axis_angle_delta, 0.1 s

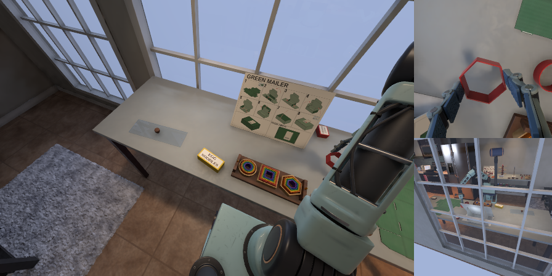R 519 -254 103, 1 1 -100, -86 -51 -1, 74. Base. Camera -15 165 710, 52 24 -82, 41 -91 0

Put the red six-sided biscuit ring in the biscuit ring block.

position: -3.9 3.6 1.3; rotation: 0.40 0.91 0.10 0.6; gripper: 6.4
base: 0.0 0.0 0.0
